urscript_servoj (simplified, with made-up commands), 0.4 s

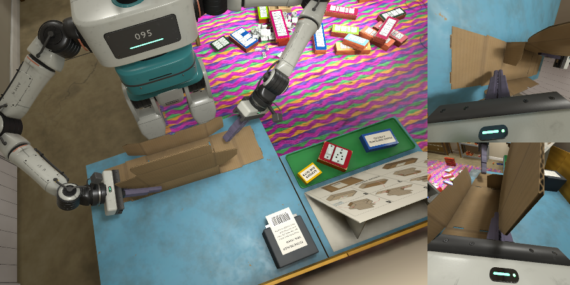R joints 58 56 -76 90 -48 54 -83, 469 -122 55, 1 85 -53, 100 -2 0, 3. L joints 83 74 -105 122 -72 40 -130, 374 159 56, 9 -65 -75, 29 -70 65, 1. Torso joints 339. Base. Camera 811 48 917, -45 6 -89, 30 95 -9
right: servoj([1.0120, 0.9738, -1.3344, 1.5635, -0.8317, 0.9406, -1.4467])
right: rq_move(250)
left: servoj([1.4454, 1.2903, -1.8376, 2.1257, -1.2488, 0.7016, -2.2622])
left: rq_move(254)
set_torso([0.339])
set_base([0.000, 0.000, 0.0000])

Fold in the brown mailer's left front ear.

right: servoj([1.0120, 0.9730, -1.3369, 1.5641, -0.8370, 0.9382, -1.4478])
right: rq_move(249)
left: servoj([1.3859, 1.5048, -1.8447, 2.2258, -1.1801, 0.8429, -2.3284])
left: rq_move(245)
set_base([0.000, 0.000, -0.0001])
